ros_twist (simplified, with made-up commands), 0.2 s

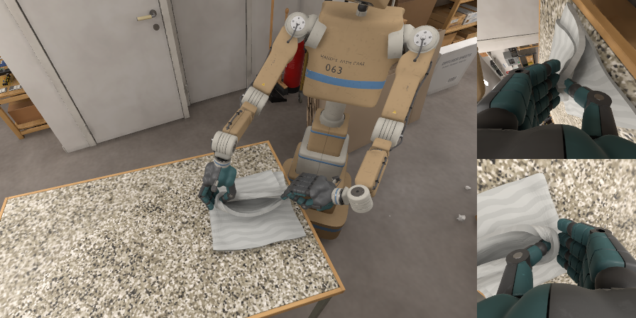R 703 -364 127, 23 -10 -97, 14 -98 14, 5, tips 0 -19 181, 43 12 183, 14 12 183, -14 12 183, -43 12 183. L 573 -92 129, -18 -87 -46, 21 42 -88, 0, tips 0 23 179, 43 -3 183, 14 -3 183, -14 -3 183, -43 -3 183. Camera 1260 -39 1049, -63 -25 -74, -35 94 -3

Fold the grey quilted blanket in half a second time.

right_twist: {linear: {x: 0.007, y: 0.007, z: 0.001}, angular: {x: -0.28, y: 0.19, z: 0.55}}
right_gripper: {position: 0.000}
right_thumb: {thumb_x: 0.000, thumb_y: 0.000, thumb_z: 0.000}
right_index: {index_x: 0.000, index_y: 0.000, index_z: 0.000}
right_middle: {middle_x: 0.000, middle_y: 0.000, middle_z: 0.000}
right_ring: {ring_x: 0.000, ring_y: 0.000, ring_z: 0.000}
right_little: {little_x: 0.000, little_y: 0.000, little_z: 0.000}
left_twist: {linear: {x: 0.000, y: 0.000, z: 0.000}, angular: {x: 0.00, y: 0.00, z: 0.00}}
left_gripper: {position: 0.000}
left_thumb: {thumb_x: 0.000, thumb_y: 0.000, thumb_z: 0.000}
left_index: {index_x: 0.000, index_y: 0.000, index_z: 0.000}
left_middle: {middle_x: 0.000, middle_y: 0.000, middle_z: 0.000}
left_ring: {ring_x: 0.000, ring_y: 0.000, ring_z: 0.000}
left_little: {little_x: 0.000, little_y: 0.000, little_z: 0.000}
